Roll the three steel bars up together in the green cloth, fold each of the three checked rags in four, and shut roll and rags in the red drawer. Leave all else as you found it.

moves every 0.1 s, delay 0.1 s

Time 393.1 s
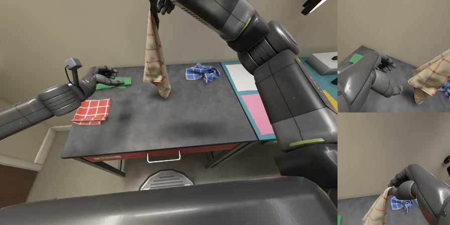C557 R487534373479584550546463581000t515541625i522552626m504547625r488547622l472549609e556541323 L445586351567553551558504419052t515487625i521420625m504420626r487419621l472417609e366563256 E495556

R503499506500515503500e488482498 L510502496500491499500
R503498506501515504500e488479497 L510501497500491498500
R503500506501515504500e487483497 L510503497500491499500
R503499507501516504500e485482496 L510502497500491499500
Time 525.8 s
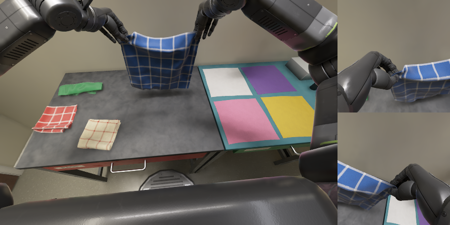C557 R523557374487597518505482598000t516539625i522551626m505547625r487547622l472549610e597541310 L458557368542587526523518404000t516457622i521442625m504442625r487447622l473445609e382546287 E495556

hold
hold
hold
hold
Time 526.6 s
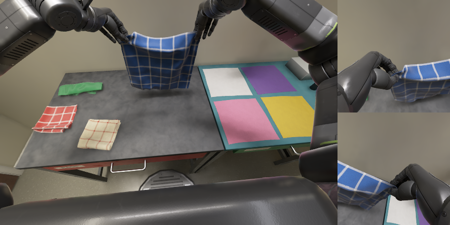C557 R523557374487597518505482598000t516539625i522551626m505547625r487547622l472549610e597541310 L458557368542587526523518404000t516457622i521442625m504442625r487448622l473445609e382546287 E495556

R502508524501500500500 L498509525500500502500
R502510527 L499512528501500502500e510502510
R502511524502500500500 L499514525501499503500
R502512518502500500500 L499514520502499503500
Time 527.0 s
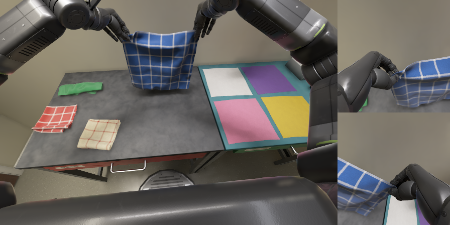C557 R524560383487597519505482598000t516539625i522551626m505547625r487547622l472549610e594543311 L457560377540588526522518404000t516457622i521442625m504442625r487448622l473445609e385546290 E495556

R502513510 L499515512
R502515504502500500500 L500517505502500502500
R502518496503500500500 L500519496502500502500
R502520489503500500500e511509493 L501521489502500501500
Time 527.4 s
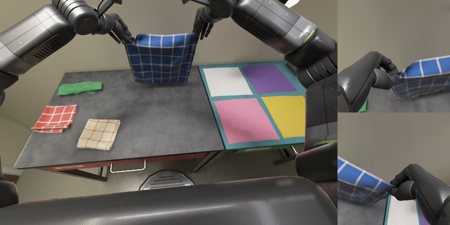C557 R524565387487597521505479598000t516539625i522551626m505547625r487547622l472549610e594546312 L456566382537589528522521405000t516457622i521442625m504442625r487448622l473445609e387548292 E495556

R502521482503500500500 L501521482503499500500
R501520478 L502520478503500500500
R501517476502500500500 L502517476
R502514476 L502513476
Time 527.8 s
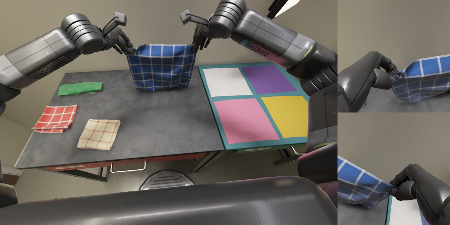C557 R525573381487596524505476597000t516539625i522551626m505547625r487547622l472549610e598550309 L457575376536588531522524406000t516457622i521442625m504442625r487448622l473445609e384553289 E495556

R502511475 L502511475
R503511474 L502510474
R502510473499500500500 L503510473
R503511473 L503511473499500500500e493502491
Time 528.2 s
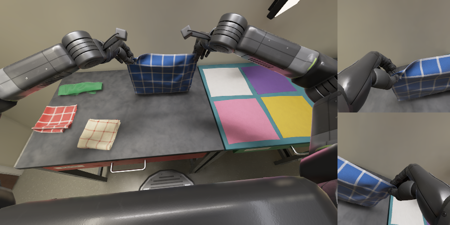C557 R526578372487596525505475597000t516539625i522551626m505547625r487547622l472549610e602553306 L458580367536588531522524406000t516457622i521442625m504442625r487448622l473445609e381556285 E495556

R502512475498500500500 L502512474498500500500
R502513476497500500500 L502513476
R502515477497500500500 L502515477497500500500
R502515477497500500500 L502515477497500499500
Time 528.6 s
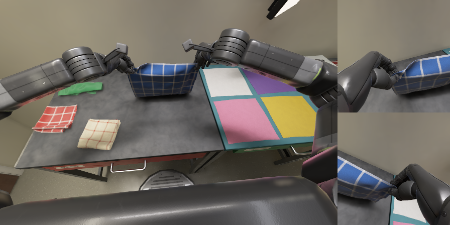C557 R527583363487596523505478597000t516539625i522551626m505547625r487547622l472549610e606555303 L459585358536588530523523405000t516457622i521442625m504442625r487448622l473445609e378558282 E495556

R502515477497500500500e507503493 L502516477497500499500
R502516477497500500500e507502493 L502515477497500499500
R502516477497500500500 L502516477497500500500
R502516477497500500500 L501516477497500500500
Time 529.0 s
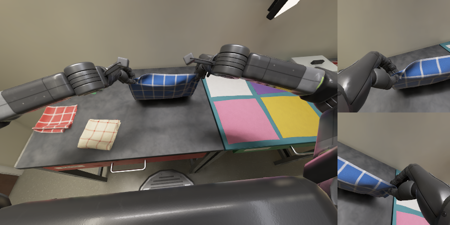C557 R527590355487597520505481598000t516539625i522551626m505547625r487547622l472549610e609557300 L459591349537589526523519404000t516457622i521442625m504442625r487448622l473445609e376561279 E495556

R502515477497500500500 L502516477497501500500
R502516478497500500500 L502516477497501499500
R502516478497500500500 L502516478497500499500
R502516477496500500500 L502516477497500499500
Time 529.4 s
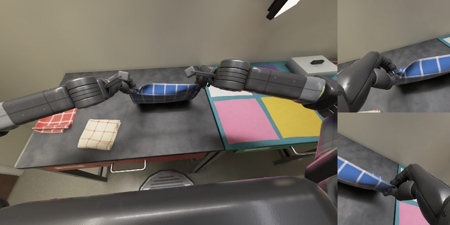C557 R528596347487598516505485599000t516539625i522551626m505547625r487547622l472549610e611560298 L460598341538590523522515404000t516457622i521442625m504442625r487448622l473445609e375563276 E495556

R502515477 L502515477497500499500e497504493
R502514476497500500500 L502513476497500500500
R502511476497500500500 L502511476496500500500
R502509475496500500500 L502509475496500499500
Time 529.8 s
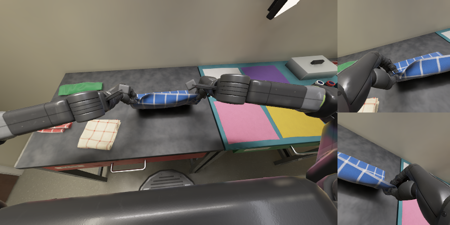C557 R529602338487598512505489599000t516539625i522551626m505547625r487547622l472549610e613562295 L461603333539590520523511403000t516457622i521442625m504442625r487448622l473445609e373565273 E495556

R502507476496500500500 L502508476496500499500
R502506478496500500500 L502507478497500499500
R502504482e504497497 L502504482
R501503487498500500500e504497498 L501503487498500500500
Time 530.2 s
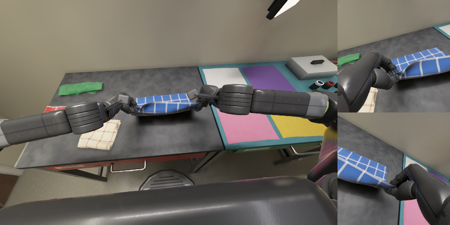C557 R530605329487599507505493600000t516540625i522551626m505547625r487547622l472549610e614564293 L462606324540590516523507403000t516457622i521442625m504442625r487448622l473445609e372567270 E495556

R500501493 L500501492
R500500497
hold
hold
hold
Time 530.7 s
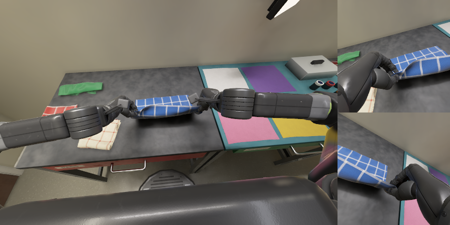C557 R530606327487599506505494600000t516540625i522551626m505547625r487547622l472549610e615563293 L462607321540591514523505403000t516457622i521442625m504442625r487448622l473445609e372568269 E495556

hold
hold
L500499501
hold
R500500500
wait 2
R500499500
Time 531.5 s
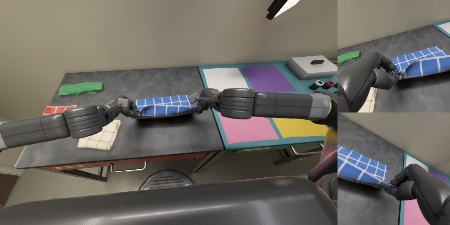C557 R530606327487599506505494600000t516540625i522551626m505547625r487547622l472549610e615563293 L462607322540591514523505403000t516457622i521442625m504442625r487448622l473445609e372568269 E495556

R500499503499500500500 L500500502
R499500508498500500500 L499500506498500500500
R498501514496500501500 L499501512495499500500
R497502519494500501500 L498501517493498500500
R497503523493500501500 L498503519492498500500
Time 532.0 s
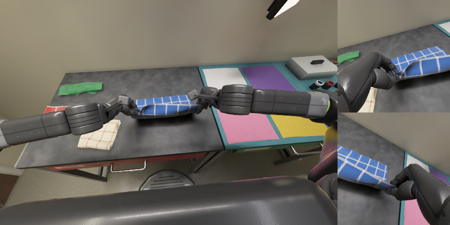C556 R530606329486599504505497600000t516540625i522551626m505547625r487547622l472549610e614563293 L462607324540591512523503403000t516457622i521442625m504442625r487448622l473445609e372567270 E495556

R497505524492500500500 L498504519492499501500e506494513
R497506523493500500500 L498505519492499501500e506494513
R497506522493500500500 L498506518493499501500
R498507520493500500500 L497507518493499500500
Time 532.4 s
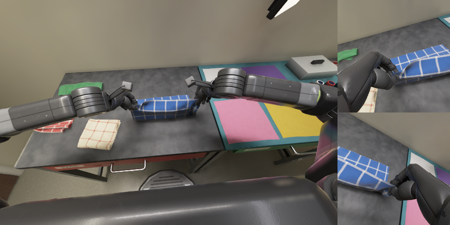C557 R528608338486599494505507600000t516540625i522551626m505547625r487547622l472549610e611563296 L461609330539592503525493404000t516457623i521442625m504442625r487448622l473445609e375565275 E495556

R497509520493500500500 L498509517493499500500
R497512519493500500500 L497510517493500500500
R497514519494500500500 L498512516494500500500
R498515518494500500500 L497514516494500500500
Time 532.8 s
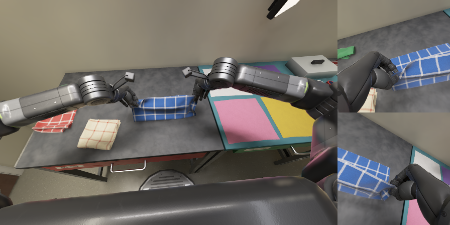C557 R527611345486598484505517599000t516540625i522551626m505547625r487547622l472549610e607563300 L460612337539592495526483405000t516457623i521442625m504442625r487448622l473445609e377565279 E495556

R498515518494500500500 L498515515494500500500
R497515517494499499500 L498515515493500500500
R498515517494500499500e487502510 L498514514493501500500
R497516516494500499500 L498515513493501500500
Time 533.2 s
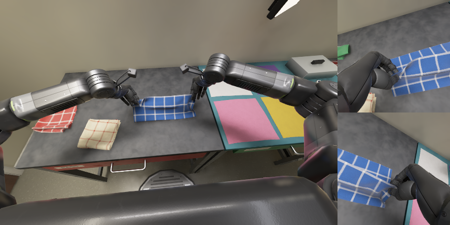C557 R526618352486596476504525597000t516540625i522551626m505547625r487547622l472549610e603566303 L459618343539591487526475407000t516458623i521442625m504442625r487448622l473445609e380567282 E495556

R498516516493500500500 L498515513493501500500
R497517515493499500500 L498516513493500500500
R498517515493500500500 L498516513494500500500
R498516514494500499500 L498515512494500500500
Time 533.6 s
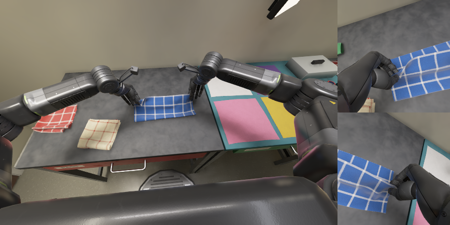C557 R525624358487593467504534594000t516540625i522551626m505547625r487547622l472549610e597567307 L458624348539589477525466409000t516458623i521442625m504442625r487448622l473445609e384569285 E495556

R498515512494500500500 L498514511494500499500
R498513510495500500500 L498512508495500498500e508501507
R499510508496500500500 L498510506496500499500
R499506505498500500500 L499506504
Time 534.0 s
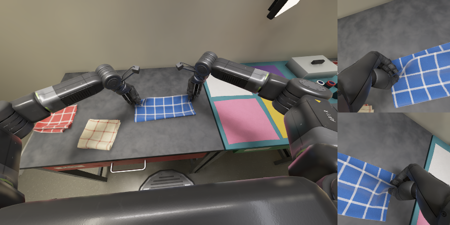C557 R525630362487590459504542591000t516540625i522551626m505547625r487547622l472549610e592570309 L458630351540587470524459412000t516458623i521442625m504442625r487448622l473445609e388570288 E495556

L499502502499500500500
hold
hold
R501499499
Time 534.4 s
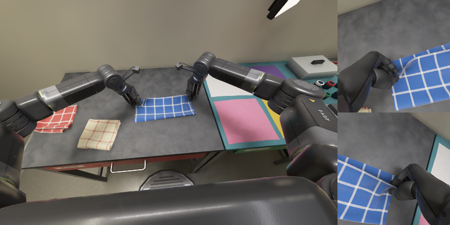C557 R524632364487590457504543590000t516540625i522551626m505547625r487547622l472549610e590570310 L457632353541586468524457413000t516458623i521442625m504442625r487448622l473445609e389570289 E495556

hold
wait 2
R501499498
hold
hold
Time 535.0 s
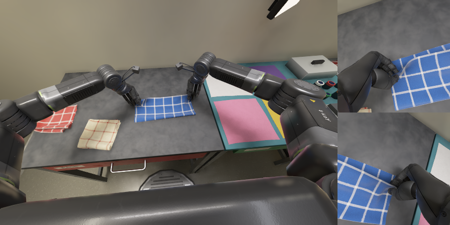C557 R525632364487590457504543590000t516540625i522551626m505547625r487547622l472549610e590570310 L457632353541586468524457413000t516458623i521442625m504442625r487448622l473445609e389570289 E495556

hold
R500499501 L500499501
R499500503 L500500502
R499500505 L500500503
R499500505 L500500503
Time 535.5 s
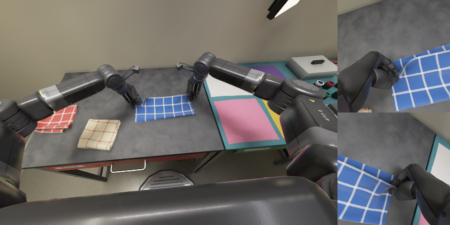C557 R525632364487590457504543590000t516540625i522551626m505547625r487547622l472549610e590570310 L457632354541586468524457413000t516458623i521442625m504442625r487448622l473445609e389570289 E495556

hold
L500499501
hold
hold
hold
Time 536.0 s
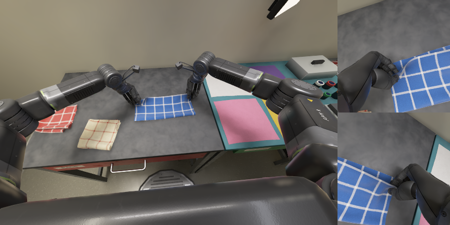C557 R524633366487590457504543590000t516540625i522551626m505547625r487547622l472549610e589570311 L457632354541586468524457413000t516458623i521442625m504442625r487448622l473445609e390571290 E495556

hold
hold
L501499498
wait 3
Rt501516494
Rt500508496i498495498m499502499r500505500l499505500 Lt500498499i499503499m500500499r500496500l499496500
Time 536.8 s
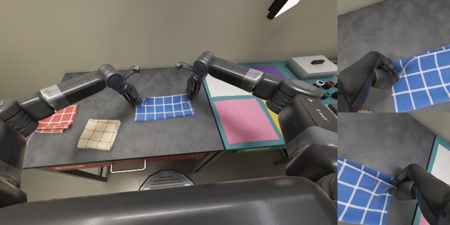C557 R524633366487590457504543590000t516540625i522551626m505547625r487547622l472549610e589571311 L457632354541586468524457413000t516458623i521442625m504442625r487448622l473445609e390571290 E495556

Rt499494499i499508500m499514500r500513500l498513501 Lt499510501i500495500m500493500r500489500l500493500
Rt499485499i499514499m499519501r500521500l499520501 Lt499517502i500489500m500488500r500484500l500486500
Rt500483500i499518500m500516500r500515500l501516500 Lt499518502i500487500m500489501r501489499l500490500
Ri500514500m500512500r501509499 Li500492500r500492500l500491500
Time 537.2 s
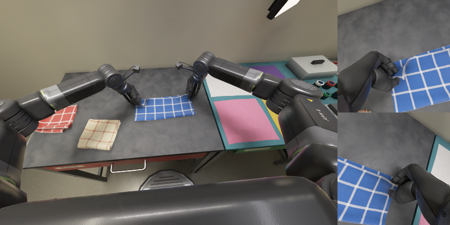C557 R524633366487590457504543590014t515532624i521560625m504562626r487563622l470565611e589571311 L457632354541586468524457413019t515469624i521435625m504434625r487435622l473435609e390571290 E495556

Rt500495501i500506500r500505500l502505499 Lt500505500r500496500l500494500
Rt500499500
hold
Rr500501500
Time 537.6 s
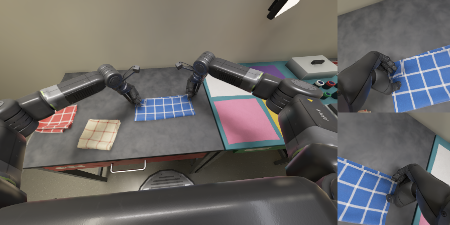C557 R524633366487590457504543590031t515524624i521570626m504570625r487570622l473572610e589571311 L457632354541586468524457413031t515476624i521430625m504430626r487430622l472428609e390571290 E495556

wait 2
R501497500 L499497500
R502494502 L497494502
R503491504501500500500 L495491504501500500500
R503489506502500500500 L495490505
R504489506 L494489505502500501500
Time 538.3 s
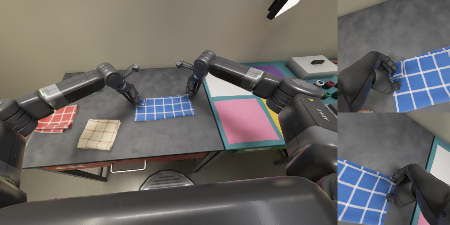C557 R525631367487590458504543590031t515524624i521570626m504570625r487570622l473572610e589570311 L456631355541586469524457413031t515476624i521430625m504430626r487430622l472428609e389570290 E495556

R504488506502500500500 L495489505502500501500
R503491504 L496491504
R502493503 L497493503501500500500
R501496501
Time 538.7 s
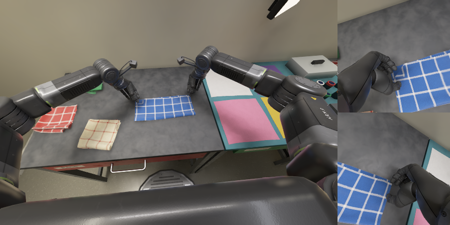C557 R526627369487591460504541591031t515524624i521570626m504570625r487570622l473572610e589568311 L454627357540587470524459412031t515476624i521430625m504430626r487430622l472428609e389568290 E495556

hold
hold
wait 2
R500496499502498499500 L503499498503500502500
R501493498503496499500 L507499497507500504500
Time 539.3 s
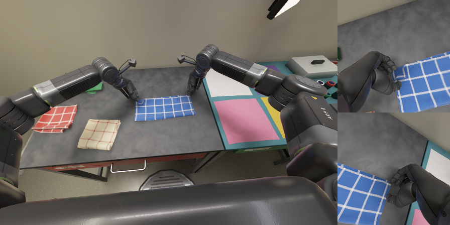C557 R526627370487591460504541591031t515524624i521570626m504570625r487570622l473572610e589568311 L454627358540587471524459412031t515476624i521430625m504430626r487430622l472428609e389568290 E495556

R502490497505494499500 L511499495511500507500
R502488496505493499500 L514499494513500508500
R501486495506491499500 L515499494514500510500
R501487494506491499500e509491497 L514500495515500510500
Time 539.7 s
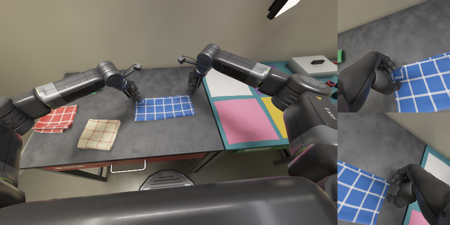C557 R527624369491593464498536593031t515524624i521570626m504570625r487570622l473572610e591567310 L457627357533592481527472408031t515476624i521430625m504430626r487430622l472428609e389568290 E495556

R501488493506491498500 L512501496515499510500
R500489492506491498500 L510502495515499509500
R499489491506490499500 L509503496514499509500
R499489491507489499500 L508503496514499510500e509507505
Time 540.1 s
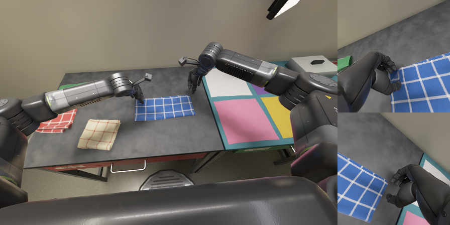C557 R527620367497596471488529595031t515524624i521570626m504570625r487570622l473572610e595564309 L461628357521598500530493405031t515476624i521430625m504430626r487430622l472428609e391571291 E495556

R499489489507487499500 L507505497513498510500e512507507
R499490488507485499500 L505507497513498510500
R498491486507485499500 L505509498512498509500
R498493487506487499500 L504510498511498509500
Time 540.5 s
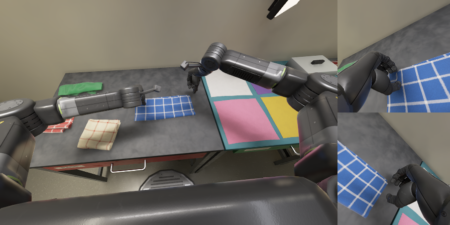C557 R527616364503598479472521594031t515524624i521570626m504570625r487570622l473572610e599563307 L463630356508598517531514406031t515476624i521430625m504430626r487430622l472428609e395573293 E495556

R498495488505490500500 L503509499508498507500
R498496491503492500500 L501506499506498505500
R499497494 L500503499504499503500
R499498497501498500500
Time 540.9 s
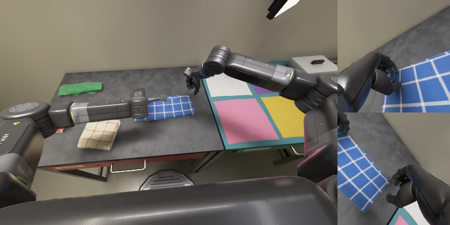C557 R527614360506599487459514590031t515524624i521570626m504570625r487570622l473572610e602562304 L464633357498596528532528409031t515476624i521430625m504430626r487430622l472428609e399578294 E495556

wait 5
R499499499
hold
hold
R499498499
hold
hold
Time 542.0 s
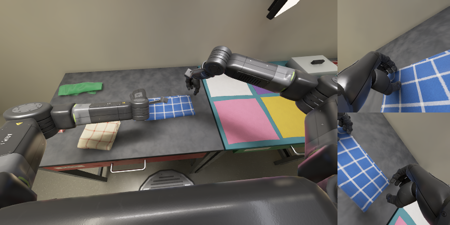C557 R526614360506599488457514589031t515524624i521570626m504570625r487570622l473572610e603562304 L464634357497595530531530410031t515476624i521430625m504430626r487430622l472428609e400578294 E495556

L497499501
L494500503
L491500506
L489501507
L488500509
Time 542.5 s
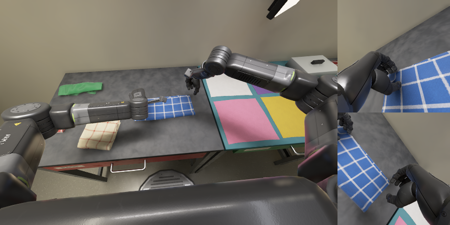C557 R526614360506599488457514589031t515524624i521570626m504570625r487570622l473572610e603562304 L462634358497595530531530410031t515476624i521430625m504430626r487430622l472428609e399578294 E495556

L487499509
R500499499 L488498509e494493499
L488499509
L488499509
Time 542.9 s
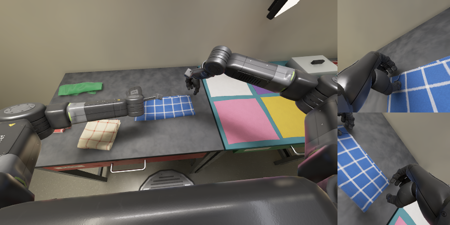C557 R526614360506599488457514589031t515524624i521570626m504570625r487570622l473572610e603562304 L458634362497595530531530410031t515476624i521430625m504430626r487430622l472428609e397577293 E495556

L488499509
L488498509
L488498509
L487498510
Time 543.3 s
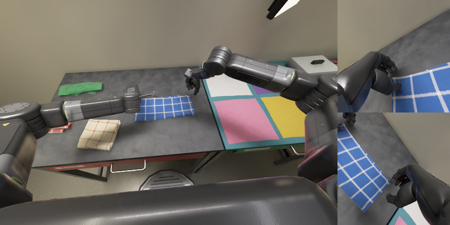C557 R526614360506599488457514589031t515524624i521570626m504570625r487570622l473572610e603562304 L454634365497595530531529410031t515476624i521430625m504430626r487430622l472428609e395575292 E495556

L487499510
L489498509499501500500
L492497507498502500500
L493493507497503500500
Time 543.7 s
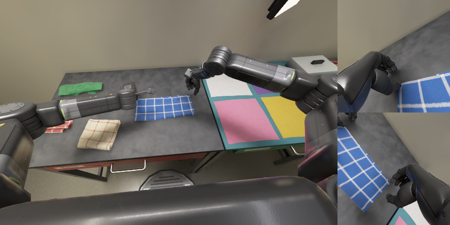C557 R526614360506599488457514589031t515524624i521570626m504570625r487570622l473572610e603562304 L449634369497595530531529410031t515476624i521430625m504430626r487430622l472428609e393574291 E495556

L495490506496505499500
L495486506496505499500
L496485505496505500500e495484502
L498487503496504500500
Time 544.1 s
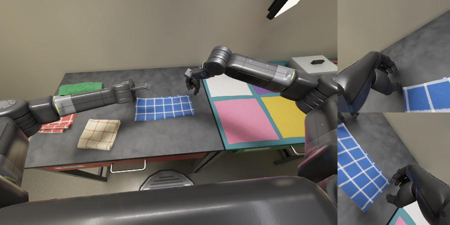C557 R526614360506599488457514589031t515524624i521570626m504570625r487570622l473572610e603562304 L447631372499597525526525407031t515476624i521430625m504430626r487430622l472428609e391571291 E495556

L499489502
hold
L500497500500501500500
hold
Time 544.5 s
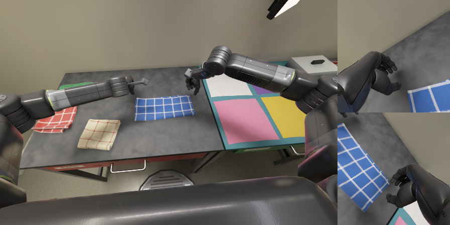C557 R526614360506599488457514589031t515524624i521570626m504570625r487570622l473572610e603562304 L446627373500598522523521405031t515476624i521430625m504430626r487430622l472428609e390567292 E495556

L499499499
hold
hold
R499499496500498500500t500496500i500504500m500504500r500504500l500504500 L502497499499503500500t500503500i500496500m500496500r500496500l500496500
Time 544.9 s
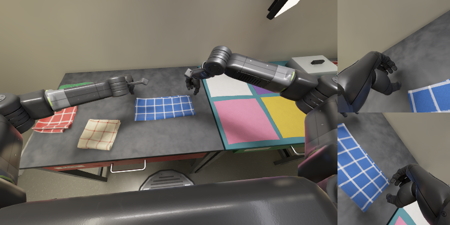C557 R526614360506599488457514589031t515524624i521570626m504570625r487570622l473572610e603562304 L446627373500598522522521405031t515476624i521430625m504430626r487430622l472428609e390567292 E495556

R497499493501495500500 L504494498499507500500
R495500490501491500500m500503500 L506491498499512501500t500503500
R493500488502489500500 L508490497499515501500
R493501487502487501500 L510490497499517502500
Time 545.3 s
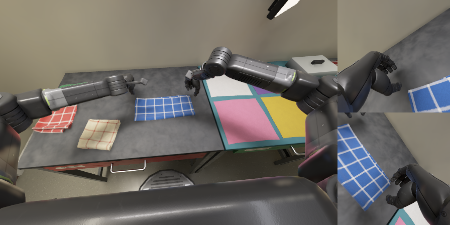C557 R526614358507599489452513587038t515520624i521573626m504574625r487574622l473576610e603562303 L448626373501598520515520403037t515479624i521427625m504426626r487426622l472424609e389565291 E495556

R492501487502487501500 L511492497498518501500
R492502487502487501500 L511492497498518501500
R492502488502487500500 L511493497498518501500e498485502
R491503488502487500500 L512494496499517502500e500486503
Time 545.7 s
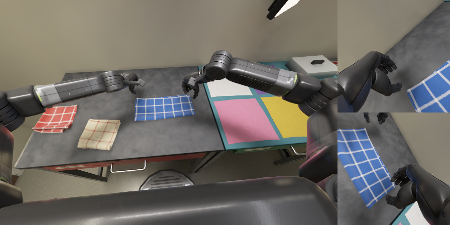C557 R523615354507599493438510578039t515520624i521574626m504574625r487574622l473576610e605563302 L452623372504598518492518402038t515480624i521426625m504426626r487426622l472424609e387562291 E495556

R491502489502488500500 L513494497499517502500
R490503489502488501500 L514495496498517501500
R490503489502487501500 L513496496498517501500
R490504489502487501500 L514497496498518501500
